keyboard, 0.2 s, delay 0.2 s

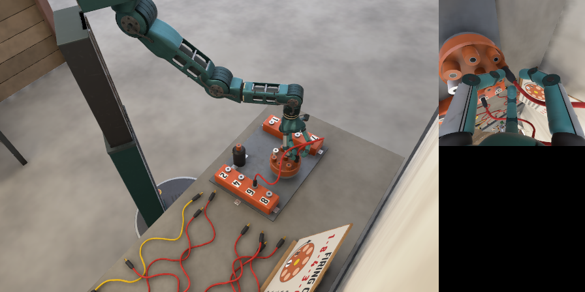R 216 1028 793, 16 80 -58, 21 -60 -77, 30, tips 0 -23 153, 21 12 153, -21 12 153. Base. Camera 1180, -6 77 64, 100 8 0

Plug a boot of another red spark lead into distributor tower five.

> a3 r23 w18 x1
